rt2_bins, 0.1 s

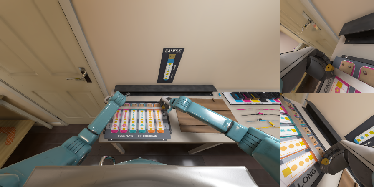R 483 -172 33, 5 1 -100, 95 31 5, 25, tips 15 26 124, 23 66 126, 7 67 125. L 483 208 35, 3 4 -100, -51 -86 -5, 23, tips 15 -29 124, 23 -67 125, 6 -66 125. Base. Head 0 50. Camera 111 -1 629, 64 0 -77, 0 -100 0

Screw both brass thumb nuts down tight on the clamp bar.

0 128 128 128 128 128 133 205 128 122 128 128 126 128 128 127 128 128 128 128 127 128 117 245 128 127 128 128 128 128 128 129 128 128 128 128 128 128
